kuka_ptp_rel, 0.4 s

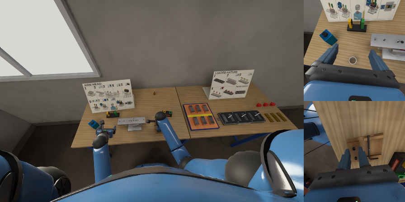R joints -20 2 94 0 -96 110, 429 -87 50, 1 0 -100, 100 1 1, 26. L joints 15 -24 123 0 -54 161, 429 312 142, 68 19 -71, 2 -97 -24, 94. Torso joints 831. Base. Camera 104 -5 889, 60 -4 -80, -7 -100 0

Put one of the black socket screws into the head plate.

R: PTP_REL {A1 0.16, A2 -0.04, A3 -2.31, A4 -0.02, A5 2.36, A6 -0.16}
R: GRIP(0.0)
